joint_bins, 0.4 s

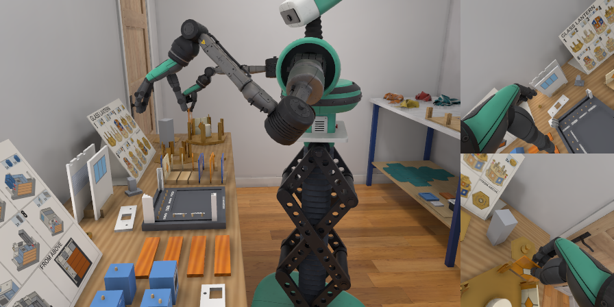R joints 75 57 -74 63 84 -48 -7, 632 -420 167, 5 -1 -100, 98 18 5, 0, tips 15 40 125, 24 54 125, 5 53 126, -10 38 59, -22 41 51. L joints 5 67 32 117 67 -97 19, 398 447 336, -1 0 -100, -99 -14 1, 96, tips 15 12 123, 21 -106 124, 4 -106 125, -13 -107 122, -28 -104 102. Torso joints 374. Base. Camera -20 1393 513, 23 -93 -30, -97 -23 -2

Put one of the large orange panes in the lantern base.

111 122 129 118 129 146 121 0 128 128 128 128 128 128 128 128 128 128 128 128 128 128 128 128 128 129 128 128 128 128 255 128 128 128 128 128 128 128 128 128 128 128 128 128 128 128 128 128 128 128
